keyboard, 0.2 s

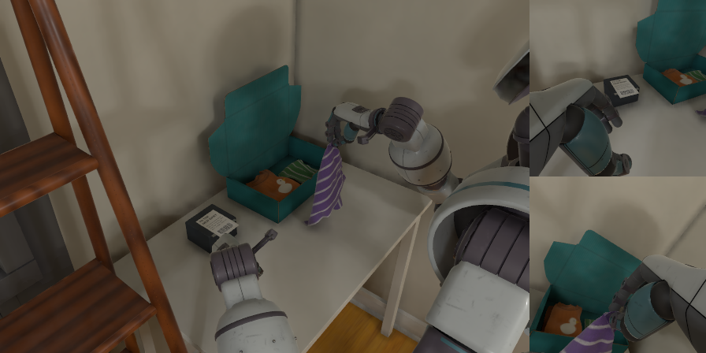R 194 661 1095, -22 90 37, -46 -43 77, 0, tips 23 53 151, 31 70 154, 6 65 152. L -55 836 787, 37 86 36, 69 1 -72, 47, tips 21 -24 153, 30 -92 154, 6 -92 155. Base. Camera 999, -1 58 81, 100 1 0

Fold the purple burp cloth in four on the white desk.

R> a14 r13 s11 i1 q3 j1 L> d10 r2 w5 i2 q1 l3 z3 thumb 0 1 0 index 0 -1 0 middle 0 -1 0
